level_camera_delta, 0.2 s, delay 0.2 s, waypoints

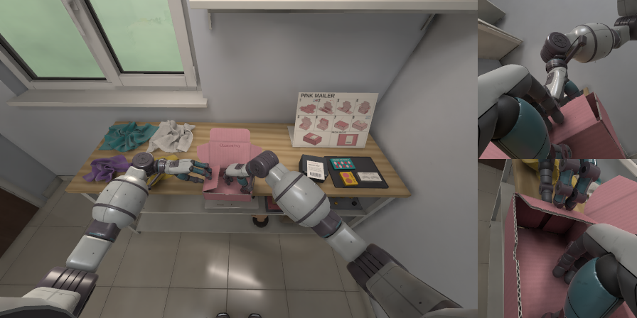R -14 731 452, 0 100 0, -82 0 57, 56, tips 21 20 153, 30 96 155, 6 96 154. L -158 670 452, 67 74 3, -74 67 -3, 33, tips 21 -33 153, 30 -87 155, 6 -84 154. Base. Head 1 50. Camera 1514, 0 76 64, 100 0 0

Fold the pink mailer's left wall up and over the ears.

R503513498497500496503t500500501i501506501m500501500 L501505502499500508498t500500500i500502500m500502500 B500500500 E498499
